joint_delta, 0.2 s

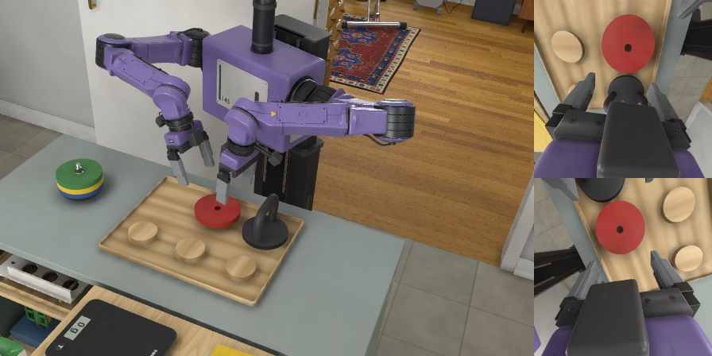R joints 102 13 92 95 -47 -88 10, 411 117 127, -5 35 -94, 99 14 0, 94. L joints 151 65 44 126 -33 -98 -2, 396 239 132, 2 -10 -99, -99 -14 -1, 94. Torso joints 698. Base. Camera 1250 1037 1040, -62 -51 -60, -67 74 6

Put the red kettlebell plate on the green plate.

R449498470520419559487500 L446524470531400556488500 B500500500
